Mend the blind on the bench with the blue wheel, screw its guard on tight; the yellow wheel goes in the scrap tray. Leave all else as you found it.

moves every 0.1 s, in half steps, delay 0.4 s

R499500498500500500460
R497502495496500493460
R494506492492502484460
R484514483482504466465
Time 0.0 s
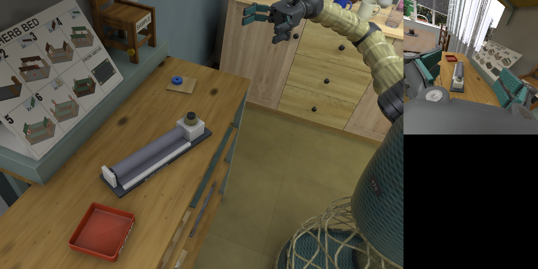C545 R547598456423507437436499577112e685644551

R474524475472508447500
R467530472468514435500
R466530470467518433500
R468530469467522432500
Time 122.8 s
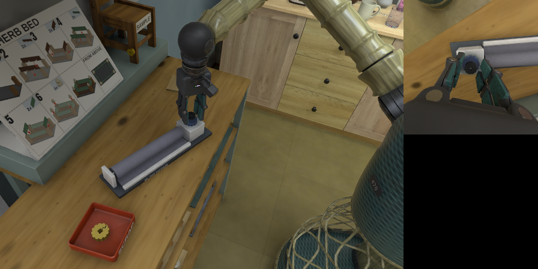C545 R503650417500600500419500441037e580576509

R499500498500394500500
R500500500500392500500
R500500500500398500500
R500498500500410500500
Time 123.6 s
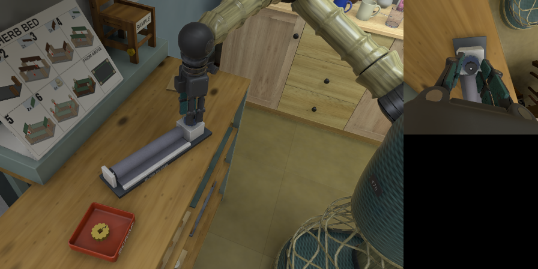C545 R503650417500600500556500417037e578586512

R501498497500500500463
hold
hold
hold
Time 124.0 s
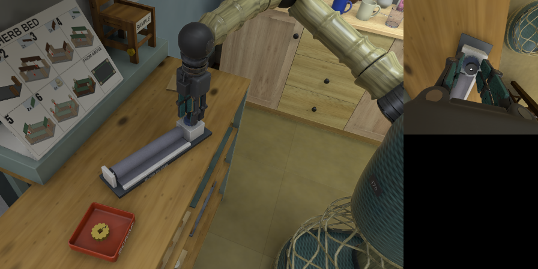C545 R503650417500600500576500435037e577590513

hold
R500500500500528500500
R500500500500570500500
R500500500500598500500
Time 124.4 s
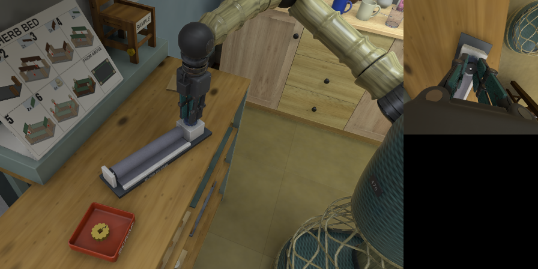C545 R503650417500600500576500435021e577590513

R500500500500606500500e504482495
R500500500500606500500
R500500500500604500500
R500500500500606500500
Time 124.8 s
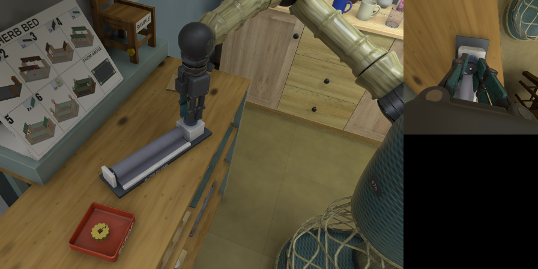C545 R503650417500600500542500409021e577588513

R500500500500606500500
R500500500500606500500
R500500500500608500500
R500500500500608500500e504478491
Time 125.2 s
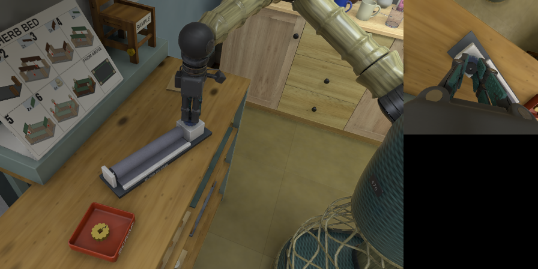C545 R503650417500600500466500406021e579583511

R500500500499608498500
R500500500499584498500
R500500500500544500500
hold
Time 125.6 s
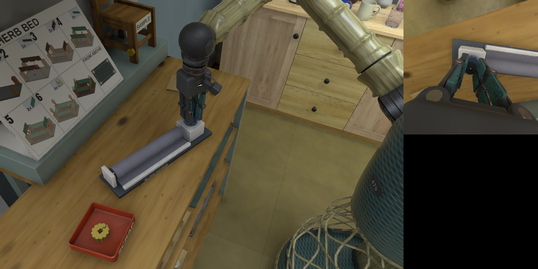C545 R503650417500600500410500456021e580578510

hold
R500500500500508500500
R500500500500536500500
R500500500500564500500
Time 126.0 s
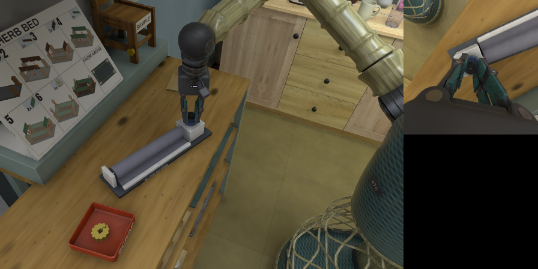C545 R503650417500600500400500492022e581575509

R500500500500552500500
hold
R500500500500510500500
hold
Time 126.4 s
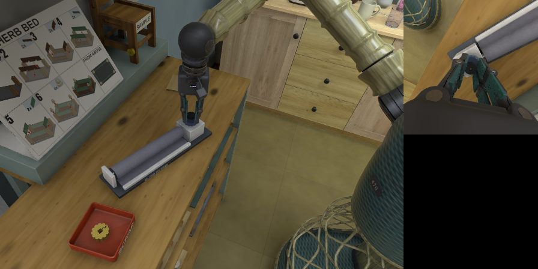C545 R503650417500600500401500513021e581574508

R500500500500508500520
hold
hold
hold
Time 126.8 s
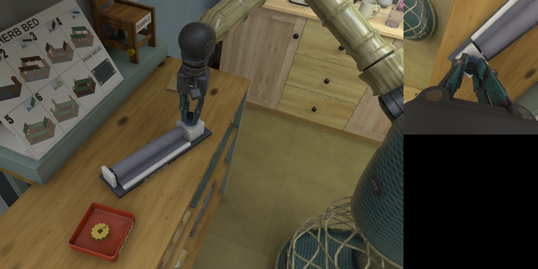C545 R503650417500600500402500521021e581573508

hold
hold
R502488499
R502474499
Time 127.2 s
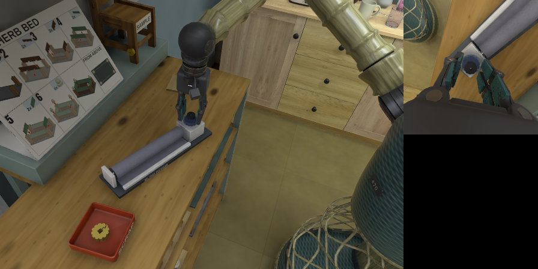C545 R503650417500600500403500523042e581573508

R504450498
R508430498500500500538
R520424499
R530430500
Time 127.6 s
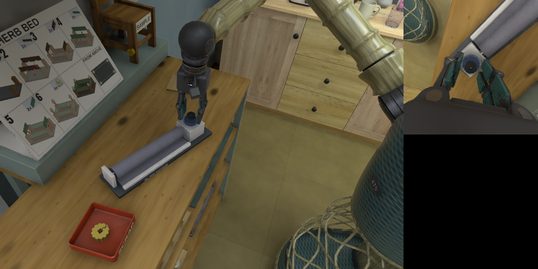C545 R503647417500600500403500524042e582572508

R528450501
R518470500
R508488498
R502496499
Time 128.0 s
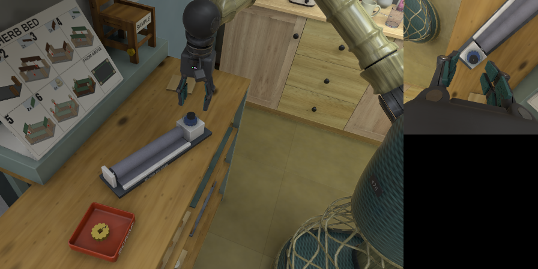C545 R507632417500600500403500524080e587566508

hold
hold
hold
hold
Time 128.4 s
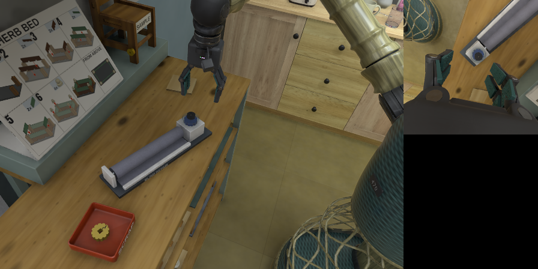C545 R509628417500600500403500524080e589565509

hold
hold
hold
hold
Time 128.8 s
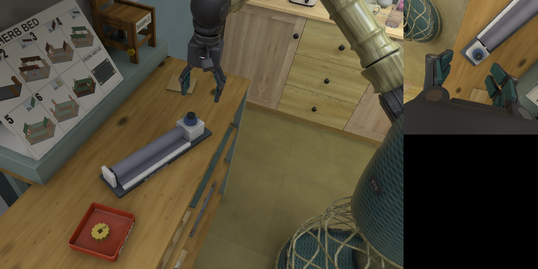C545 R509628417500600500403500524080e589565509

hold
hold
hold
hold
